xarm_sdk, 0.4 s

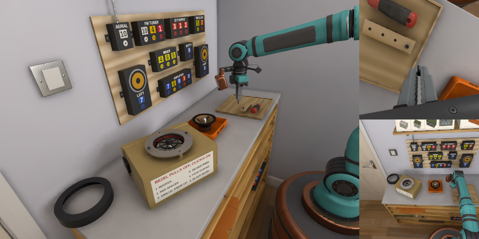R 534 -106 929, 0 -1 -100, -48 88 -1, 7. Camera 377 824 1301, 43 -78 -46, -90 -43 -10
arm.set_servo_cartesian([533.6, -106.5, 928.8, -179.7, -0.3, -151.3])
arm.set_gripper_position(57)

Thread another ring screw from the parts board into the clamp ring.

arm.set_servo_cartesian([577.9, 5.1, 959.7, -180.1, 0.0, -112.5])
arm.set_gripper_position(3)
